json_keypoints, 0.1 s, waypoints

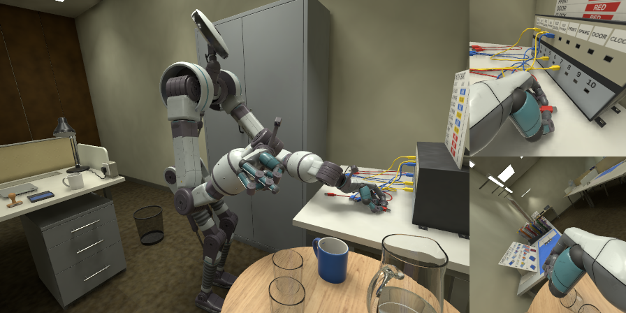R 538 -617 1042, 67 -66 -34, -70 -71 0, 0, tips 30 55 100, 26 60 154, 8 54 93. L 862 -124 782, 61 -32 -72, -47 -88 0, 3, tips 24 -42 133, 27 -76 136, 9 -55 82. Base. Camera 653 -1112 1251, -37 90 -24, 93 37 -7
{"right": {"points": [457.3, -537.6, 1082.8, 544.5, -609.8, 1041.8, 530.5, -624.0, 1041.8], "thumb": [29.9, 54.6, 99.7], "index": [26.1, 59.8, 153.7], "middle": [8.4, 54.3, 92.8]}, "left": {"points": [788.8, -85.4, 868.8, 856.4, -134.6, 782.0, 867.3, -114.2, 781.9], "thumb": [23.9, -41.7, 133.3], "index": [26.9, -75.7, 135.6], "middle": [8.6, -54.7, 81.5]}, "base": [0.0, 0.0, 0.000]}

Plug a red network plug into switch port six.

{"right": {"points": [457.5, -538.1, 1082.9, 544.7, -610.3, 1041.9, 530.6, -624.6, 1042.0], "thumb": [30.1, 55.1, 99.2], "index": [26.2, 59.3, 153.8], "middle": [8.9, 54.2, 93.0]}, "left": {"points": [789.1, -85.0, 868.9, 855.2, -136.7, 782.0, 868.5, -112.0, 782.0], "thumb": [23.9, -38.1, 132.7], "index": [25.9, -79.4, 135.0], "middle": [8.6, -54.2, 85.5]}, "base": [0.0, -0.2, 0.000]}
